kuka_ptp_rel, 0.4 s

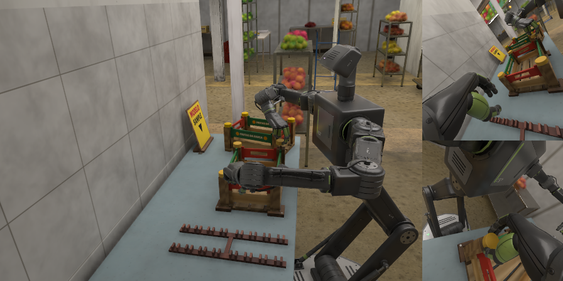R joints 83 71 -72 136 128 -74 -52, 238 -161 190, -2 4 -100, -44 90 5, 33, tips 16 22 124, 23 68 125, 6 71 125, -10 43 55, -22 42 51. L joints 94 65 -88 75 148 -74 -75, 502 293 238, 7 -40 -91, -17 90 -41, 26, tips 15 -26 125, 24 -67 125, 6 -67 125, -10 -40 66, -21 -39 59. Torso joints 430. Base. Camera 618 1231 804, -3 -92 -39, -100 7 -7

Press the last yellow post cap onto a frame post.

R: PTP_REL {A1 -0.08, A2 -0.68, A3 -0.33, A4 0.25, A5 -0.82, A6 0.15, A7 0.94}
R: GRIP(17.2)
L: GRIP(26.3)
